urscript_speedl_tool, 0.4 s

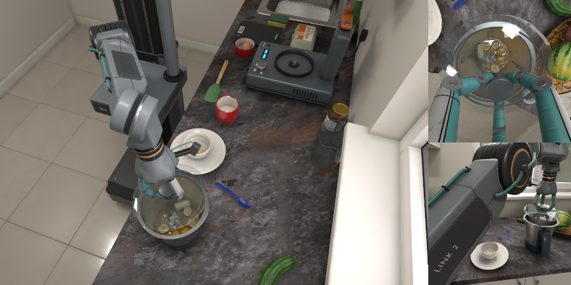R -110 664 332, 14 98 -13, -21 -10 -97, 22, tips 0 -19 144, 16 9 145, -18 9 145. Camera 916, 0 81 58, 100 0 0

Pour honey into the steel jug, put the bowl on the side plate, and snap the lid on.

speedl(in_tool([-0.002, 0.001, 0.017, 0.02, -0.09, -0.01]), a=5)
rq_move(241)
set_thumb([0.000, 0.000, 0.000])
set_index([0.003, 0.000, 0.002])
set_middle([0.000, 0.000, 0.000])
